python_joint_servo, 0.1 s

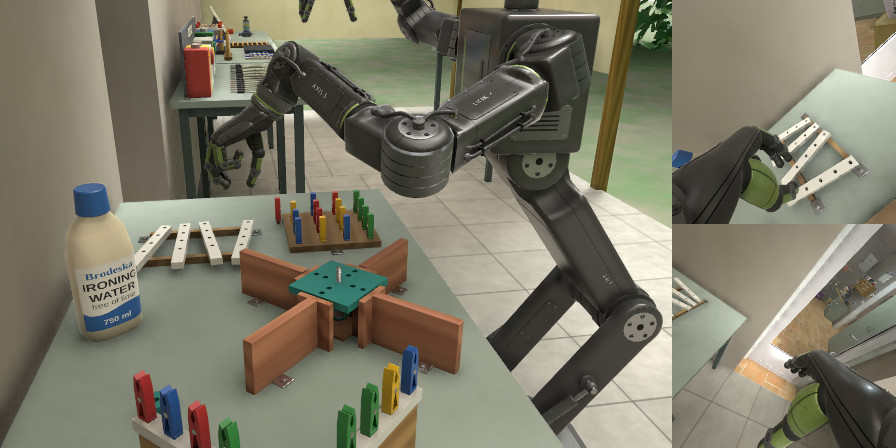R joints 100 81 -47 114 -87 107 -148, 353 -384 382, 0 0 -100, 100 0 0, 96, tips 15 -12 123, 21 106 124, 4 106 125, -13 107 122, -28 104 102. L joints 69 37 -62 104 46 -86 55, 548 138 141, 0 -1 -100, -100 5 0, 27, tips 15 -26 124, 24 -68 125, 6 -68 125, -10 -40 66, -22 -39 60. Torso joints 429. Base. Camera 456 1151 464, -7 -92 -38, -100 8 0
right.servo_j([1.745, 1.412, -0.815, 1.997, -1.516, 1.866, -2.577])
right.gripper.move(0.096)
right.move_thumb(0.015, -0.012, 0.123)
right.move_index(0.021, 0.106, 0.124)
right.move_middle(0.004, 0.106, 0.125)
right.move_ring(-0.013, 0.107, 0.122)
right.move_little(-0.028, 0.104, 0.102)
left.servo_j([1.205, 0.649, -1.089, 1.822, 0.800, -1.505, 0.954])
left.gripper.move(0.027)
left.move_thumb(0.015, -0.026, 0.124)
left.move_index(0.024, -0.068, 0.125)
left.move_middle(0.006, -0.068, 0.125)
left.move_ring(-0.010, -0.040, 0.066)
left.move_little(-0.022, -0.039, 0.060)
torso.move(0.429)
base.move(0.000, 0.000, 0.000)

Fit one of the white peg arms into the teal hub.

left.servo_j([1.204, 0.647, -1.091, 1.824, 0.791, -1.506, 0.957])
left.move_little(-0.021, -0.039, 0.060)
